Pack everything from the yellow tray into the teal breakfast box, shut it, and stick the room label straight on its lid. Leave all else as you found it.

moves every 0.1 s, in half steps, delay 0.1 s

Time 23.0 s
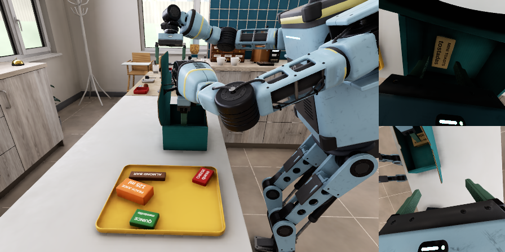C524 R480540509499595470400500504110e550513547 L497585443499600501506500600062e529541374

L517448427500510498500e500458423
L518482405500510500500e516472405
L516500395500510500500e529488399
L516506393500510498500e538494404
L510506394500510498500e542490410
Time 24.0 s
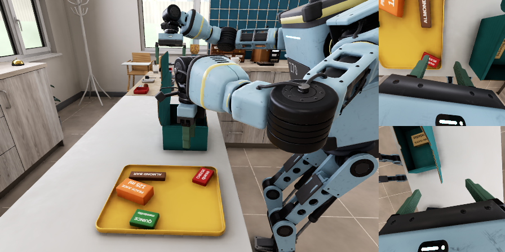C524 R480540509499595470400500504110e550513547 L500580390500600500525500597062e547530329

L471512401500512500500
L457514407500512500500
L435514424500512500500
L418514442498512500500
L406514464498510500500
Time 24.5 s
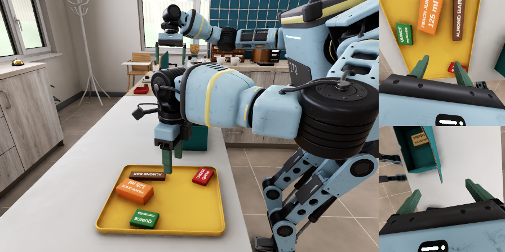C524 R480540509499595470400500504110e550513547 L486584367500600501535499594062e550529325

L402512479498510500500
L420510490498508502500
L445506495500506502500
L472504500
hold
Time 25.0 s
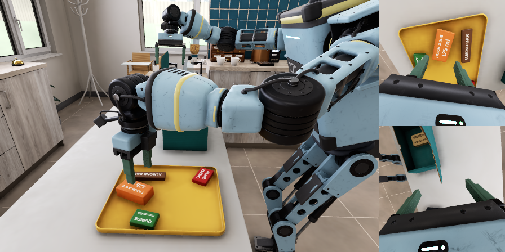C524 R480540509499595470400500504110e550513547 L468587364501600501541499591062e540530337

hold
hold
L500500500
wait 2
L492518503
L485536506
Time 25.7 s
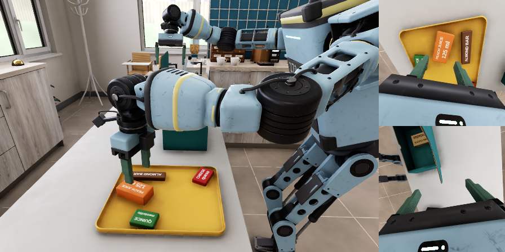C524 R480540509499595470400500504110e550513547 L467588364500600501541499591062e540530338

L483552506
L483558506500498500496
L491554505
L496540503498500500496
L500522500
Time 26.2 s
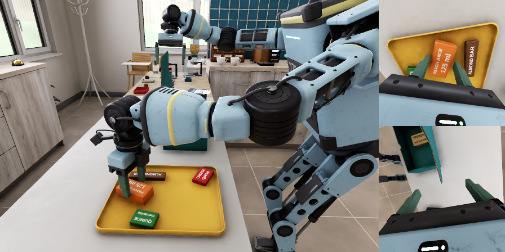C524 R480540509499595470400500504110e550513547 L464601365500600500540499592054e537535344

L500506500
hold
L500500500500500500496
L500500500
L500500500500500500496
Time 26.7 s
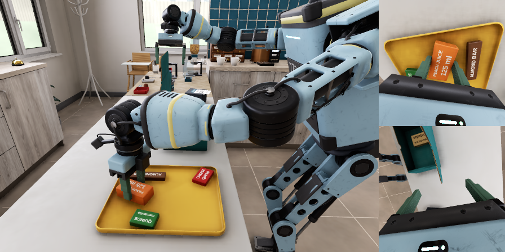C524 R480540509499595470400500504110e550513547 L464602366500600500540500591050e537536345

hold
L500500500500500500496
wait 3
L502480502
L507458509
L528446529500496502500e512480468
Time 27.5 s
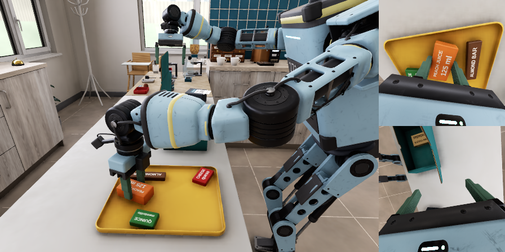C524 R479540509499595470400500504110e550513547 L464600366500600500540500592047e538534343

L551450550500494500500e519484461
L565452564502492500500
L568458570502492498500
L568458572500492498500
L570460571500492498500
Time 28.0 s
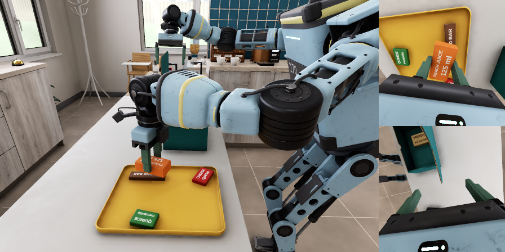C524 R480540509499595470400500504110e550513547 L479587381499600500535500594047e542532335

L570460571502490498500
L568462574502490498500
L559466581500492500500
L548470588500492500500e475500538
L533478596500490498500e465502555
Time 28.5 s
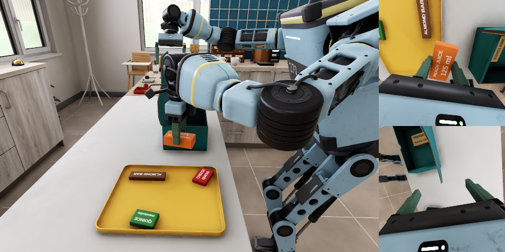C524 R480540509499595470400500504110e550513547 L496577401499600500527500596047e539533340

L519486600500490498500
L508492604502492500500
L500494607502492500500e458486582
L496498607500492500500e461480586
L494498606500492500500e470490591
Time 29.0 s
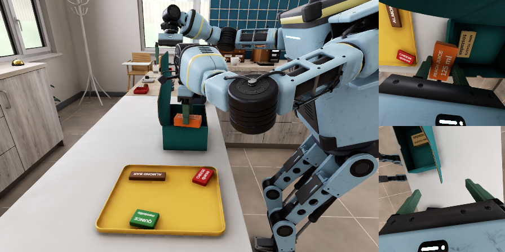C524 R480540509499595470400500504110e550513547 L499574429500600500518500598047e528532361

L496498605502492500500e478498596
L496498603500492502500e485496597
L496500603500492502500e491494598
L495510602502490500500e497498597
L494540577502490500500e506512574
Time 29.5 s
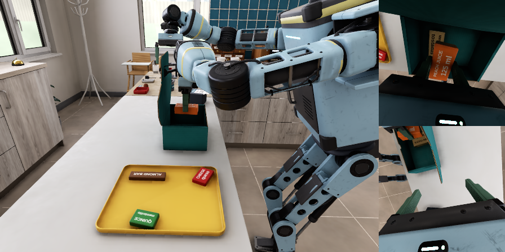C524 R480540509499595470400500504110e550513547 L498574457500600500510500599047e525531388

L494574549500492500500e513528551
L493592525500492502500e516538530
L495594511e516540514
L498576502502498500500e515534506
L500554498e515530504
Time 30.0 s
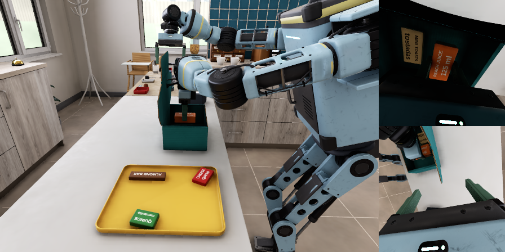C524 R480540509499595470400500504110e550513547 L497595468500600500504500600047e529539397

L498536498e511522505
L502530498
L500514500
L500504500500500500511
hold
